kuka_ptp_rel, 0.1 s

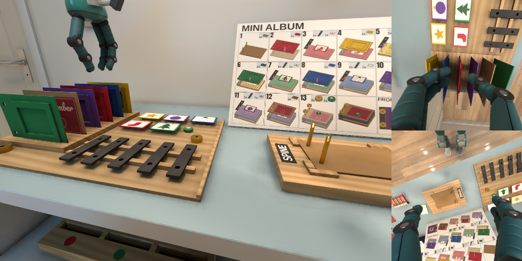R joints 122 30 -54 79 103 -115 -9, 439 32 1156, 0 0 -100, 0 100 0, 126, tips 0 -75 146, 12 74 147, -12 74 147. L joints 60 90 -23 93 93 -104 37, 461 469 1019, 4 0 -100, -96 -29 -4, 32, tips 0 30 146, 12 -19 147, -12 -19 147. Torso joints 443. Base. Head 30 21. Camera 185 46 1022, 81 47 -36, 50 -87 0

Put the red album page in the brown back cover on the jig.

R: PTP_REL {A1 0.11, A2 0.02, A3 0.06, A4 0.05, A5 0.04, A6 -0.06, A7 0.09}
L: PTP_REL {A1 0.34, A2 0.24, A3 -0.53, A4 0.17, A5 0.32, A6 0.19, A7 0.10}
L: GRIP(17.1)
L: SET_thumb({thumb_x 0.0, thumb_y -1.4, thumb_z -0.6})
L: SET_index({index_x 0.0, index_y 2.9, index_z -0.6})
L: SET_middle({middle_x 0.0, middle_y 2.9, middle_z -0.6})
